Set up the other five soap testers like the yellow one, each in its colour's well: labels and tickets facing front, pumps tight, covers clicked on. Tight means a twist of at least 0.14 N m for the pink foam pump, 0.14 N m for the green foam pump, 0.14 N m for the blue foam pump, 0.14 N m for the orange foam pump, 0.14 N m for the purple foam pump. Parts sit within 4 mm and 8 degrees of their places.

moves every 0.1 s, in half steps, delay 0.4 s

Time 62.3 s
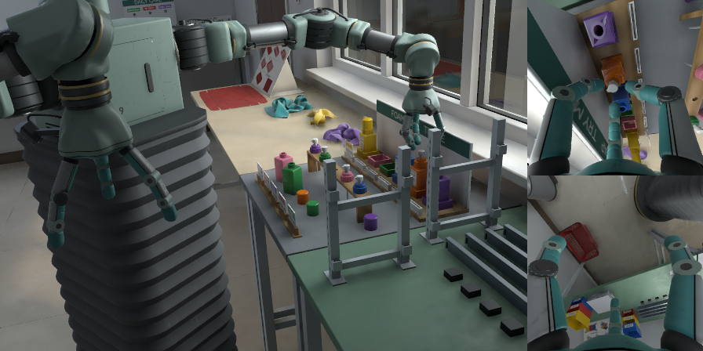C522 R441571408500600500565500576142t500418647i571541647m429541647e374529395 L592616579500600500418500443037t500526646i524487646m477486646e530541609

L496496498498366500500
L496496500500364500500
L496496500500366500500
L496496500500366500500
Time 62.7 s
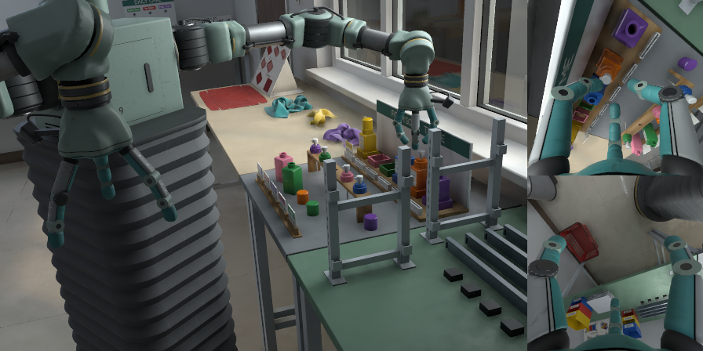C522 R441571408500600500565500576142t500418647i571541647m429541647e374529395 L589616578500600500483500401042t500529646i525486646m475485647e528541612

L498496498500366500500e503496494
L498496500500364500500
L498496498500364500500
L496496500500364500500
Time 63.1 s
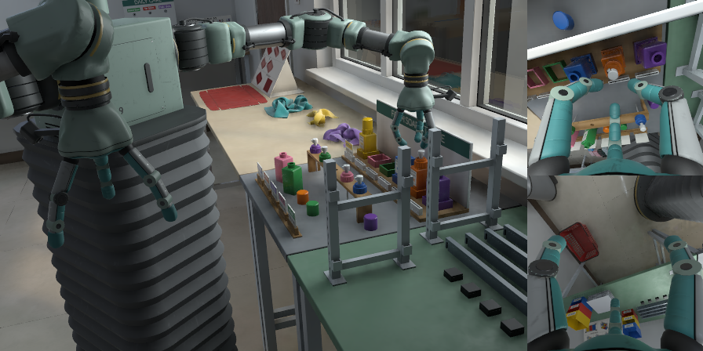C522 R441571408500600500565500576142t500418647i571541647m429541647e374529395 L589615578500600500567500426042t500529647i525486646m475485647e528542612

L496496500500366500500
L496496500500366500500
L498496500500366500500
L506496501500366500500
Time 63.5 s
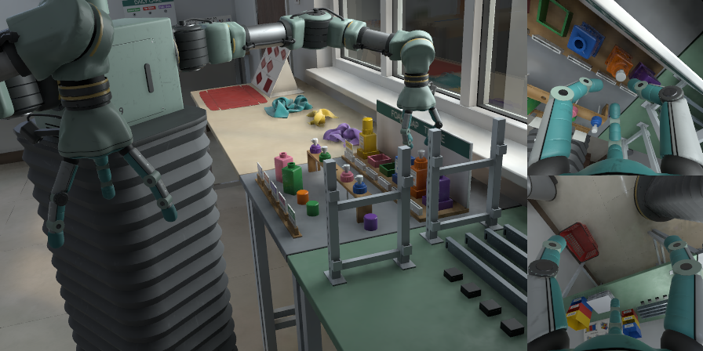C522 R441571408500600500565500576142t500418647i571541647m429541647e374529395 L589615578500600500599500488042t500529647i525486646m475485647e528542612

L516500505500366500500
L520518504500370500500
L521538506500380500500
L512556503500404500500
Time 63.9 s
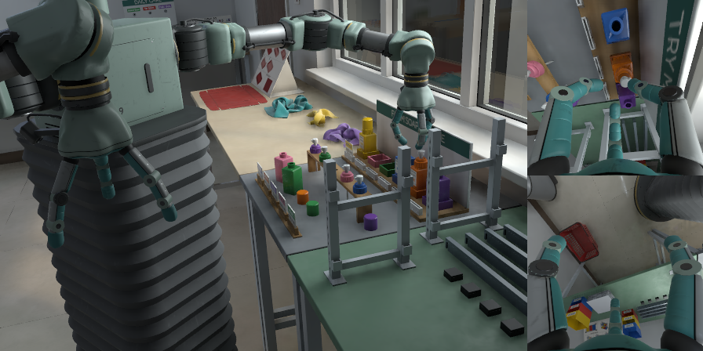C522 R441571408500600500565500576142t500418647i571541647m429541647e374529395 L589615578500600500571500571042t500529647i525486646m475485647e528543612

L504562502500432498500
L498554502500462498500
L496540500
L498520500
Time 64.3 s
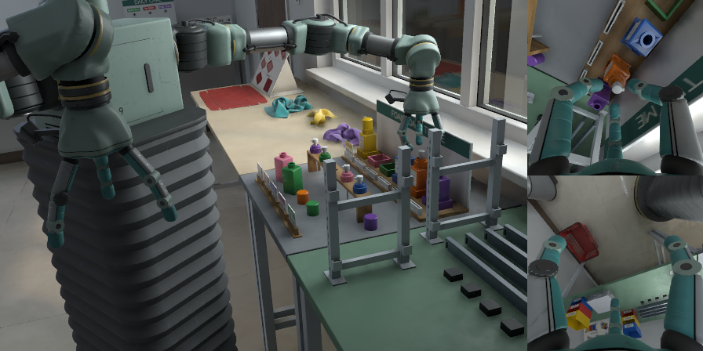C522 R441571408500600500565500576142t500418647i571541647m429541647e374529395 L593620579500600500513500599042t500529647i525486646m475485647e529545609

hold
hold
hold
L496496500
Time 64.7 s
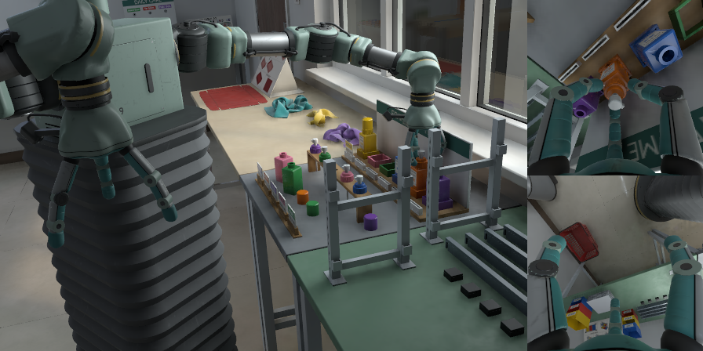C522 R441571408500600500565500576142t500418647i571541647m429541647e374529395 L593629579500600500489500599042t500529647i525486646m475485647e530550606

hold
hold
L494496501
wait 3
L498496500t500496500i497502500m504503500
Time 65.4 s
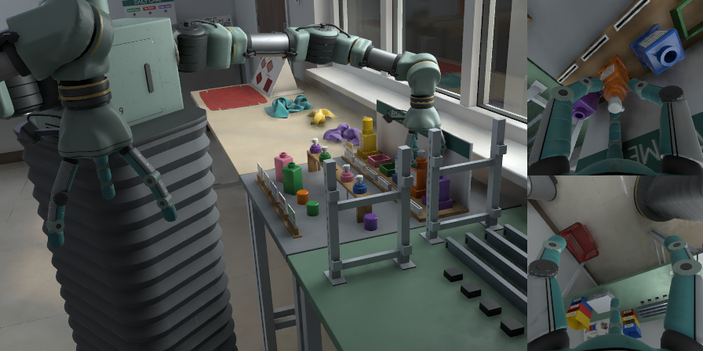C522 R441571408500600500565500576142t500418647i571541647m429541647e374529395 L593630579500600500490500599042t500529647i525486646m475485647e530551606

Lt500495500i496502500
Lt500495500m505503500
Lt500495500i496502500m505503500
Lt500495500i496502500m501501500
Lt500499500i499500500m502501499
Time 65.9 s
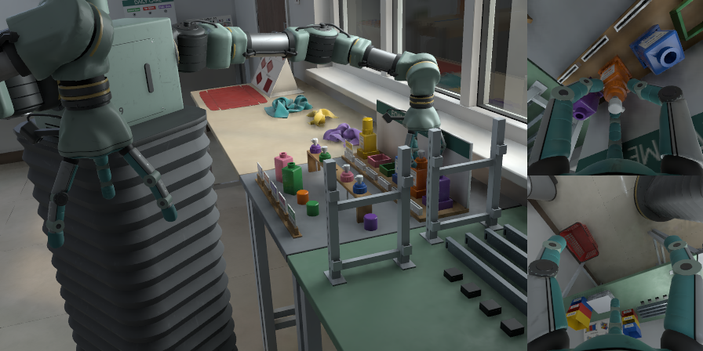C522 R441571408500600500565500576142t500418647i571541647m429541647e374529395 L593630579500600500490500599038t500527647i524486646m477486647e530551606

Lt500492496i490506495m512507494
Lt500485492i481511489m522513488
L496496500502506500500t500485493m521512489
L490496499503538494500i482510491
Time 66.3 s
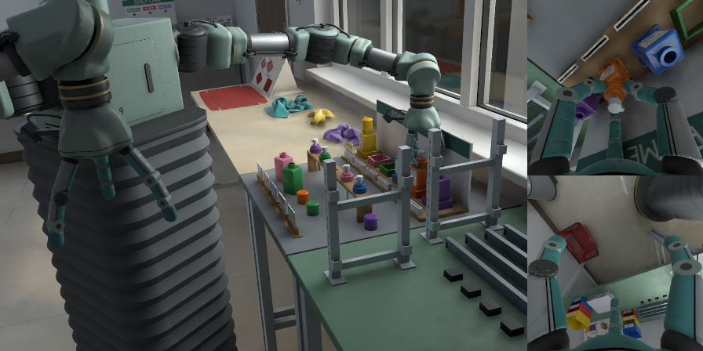C522 R441571408500600500565500576142t500418647i571541647m429541647e374529395 L593630579500600500490500599032t500523647i521488647m479488647e530551606

L486496497505576490500m519511490
L486496497505610490500
L490496497506624495500i483510491m520510490e497486506
L494496499508630499500e504490496
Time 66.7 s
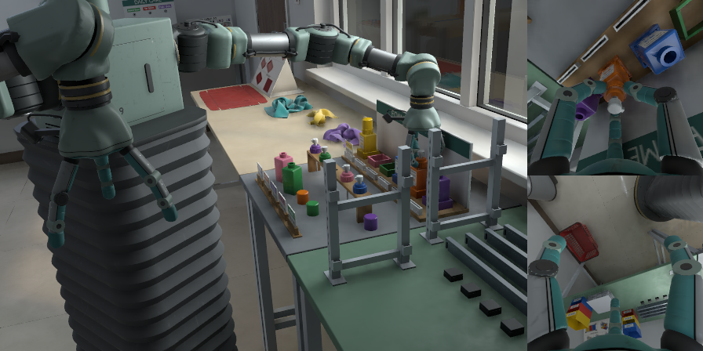C522 R441571408500600500565500576142t500418647i571541647m429541647e374529395 L593630579500600500492500600029t500522646i520489646m480489646e530551606

L496496498508632501500t500484493i481512490m523511488
L498496498508632501500t500482492i479514488m525513486
L496496500508632501500t500480490i476515485m527514483
L496496500508632501500m527514484
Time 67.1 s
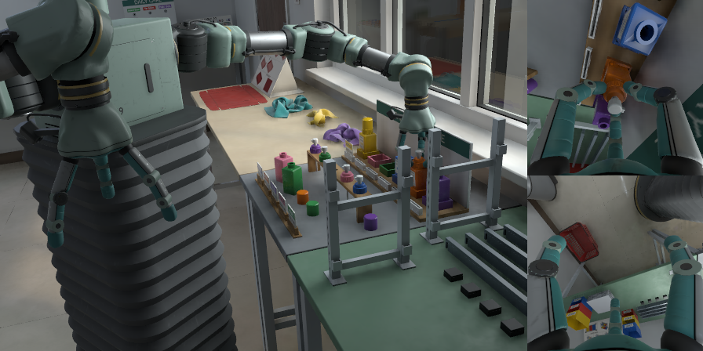C522 R441571408500600500565500576142t500418647i571541647m429541647e374529395 L591630579506600501560495580028t500522646i519488646m480489646e528548610

L496496500508634501500
L496496500508634501500
L496496500508632501500
L496496500508632501500
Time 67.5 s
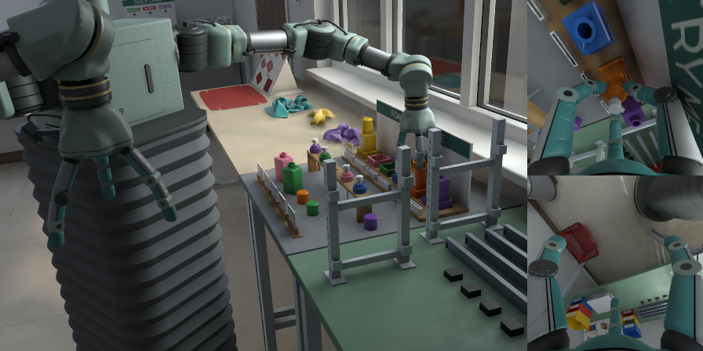C522 R441571408500600500565500576142t500418647i571541647m429541647e374529395 L592630579506600501599494513028t500522646i519489645m481489646e528548610

L498496500508632501500
L498496500508632501500
L498496498508632501500
L496494498508632501500e507492489
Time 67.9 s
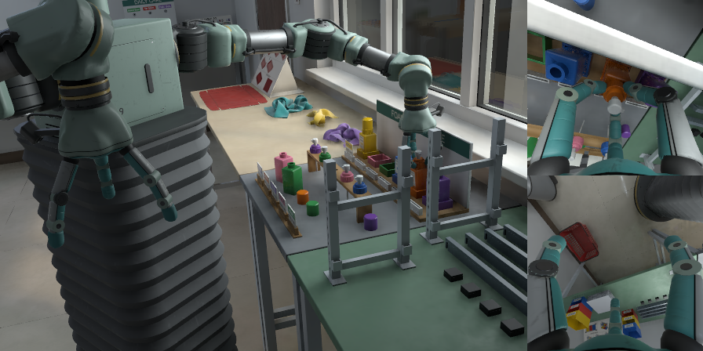C522 R441571408500600500565500576142t500418647i571541647m429541647e374529395 L592630579506600501584495446028t500522646i519489645m481489646e529548610

L496494498508634501500
L496494500508634501500
L496496500508634501500t500483492i479513488m524512487
L496494500508632501500t500486494i484512491m522508489
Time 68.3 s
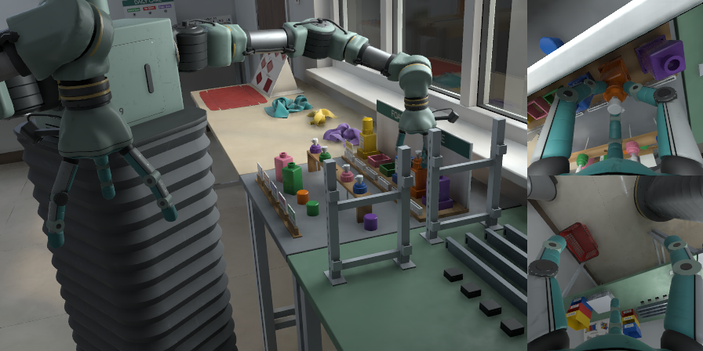C522 R441571408500600500565500576142t500418647i571541647m429541647e374529395 L592630579506600501521500402028t500522646i519489645m481489646e529547610

L496494500508632503500t500483492i483515489m527508486
L502496502505624508500t500481491i483520487m530506484
L508496503501610512500t500480490i483523486m532505483
L508496501499574510500i482527485m526500488
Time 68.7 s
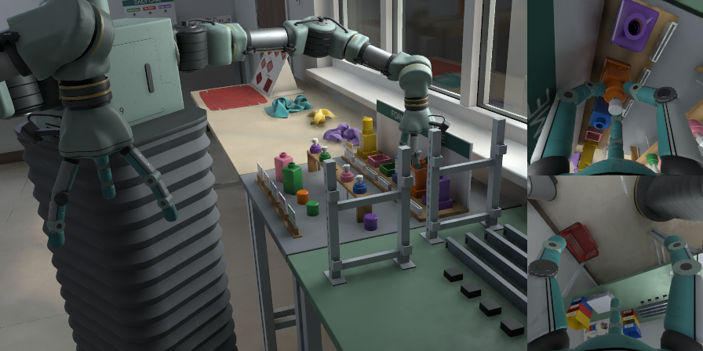C522 R441571408500600500565500576142t500418647i571541647m429541647e374529395 L592630579506600501437505423028t500522646i516485645m478493646e529546609

L504496498501540506500i484531484m526496489
Li484533484m521490493
Li485535484m521488493
Li486537483m521486493
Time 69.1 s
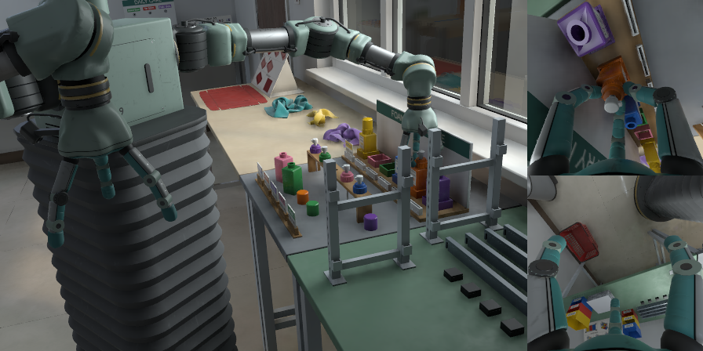C522 R441571408500600500565500576142t500418647i571541647m429541647e374529395 L593630579501600500403501477024t500520645i516479645m486501642e531547606

Lt500486493i487529488m516490495
L498494496t500495498i494508497m504499499
L498488498t500501500i500499500m499500500
L496466498t500502500i502499500m498499500
L494438501t500503500i504500500m498497500
L480404506t500503500i504500500m497497500
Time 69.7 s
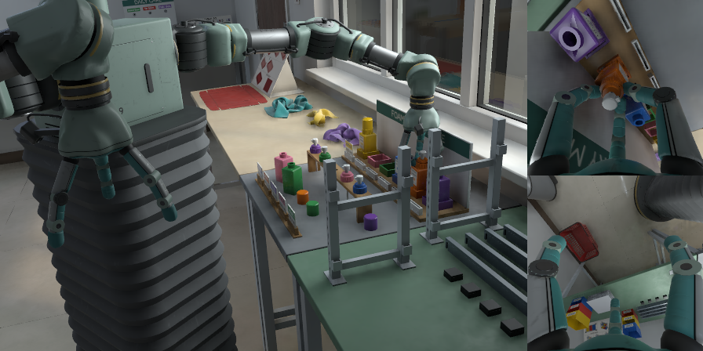C522 R441571408500600500565500576142t500418647i571541647m429541647e374529395 L593630580500600500402500482024t500520645i516479645m486502642e531547604

L463388513500498500500t500505501i506503501m492490503
L436400522500490500500t500505501i505505501m492488503
L412426528500480500500i505506501m493489503
L393458534500462500500i503504500m496493502
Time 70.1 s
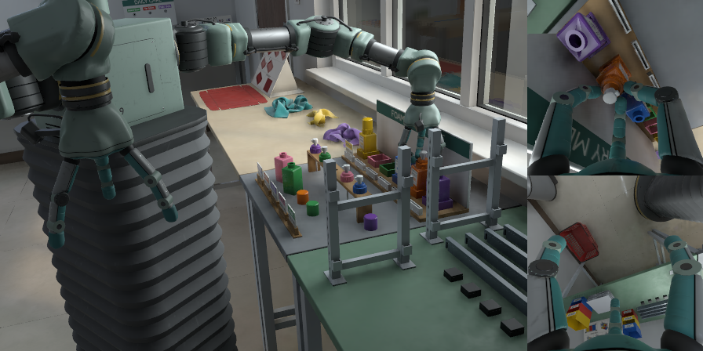C522 R441571408500600500565500576142t500418647i571541647m429541647e374529395 L593626579500600500401500483029t500523646i517477645m484501642e531545606

L385478536500446502500t500501500i502503500m498496501
L381496539500434502500
L381506539498428502500
L381516539498426500500
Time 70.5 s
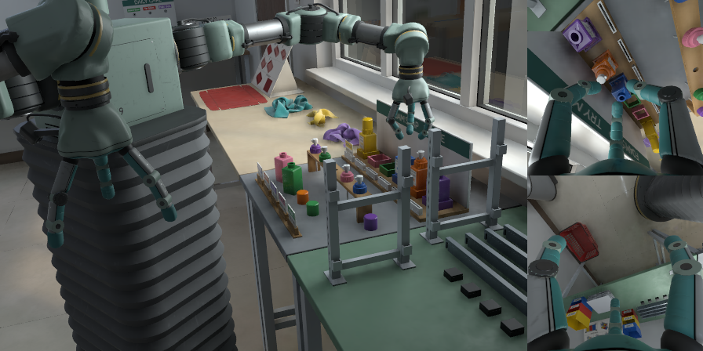C522 R441571408500600500565500576142t500418647i571541647m429541647e374529395 L584610582501600500402501478039t500528646i523482646m477490645e524539618

L381520539500426500500e419528565
L381524539500426502500e419534559
L381526539500424502500e411538558
L381528539498424502500e406538552
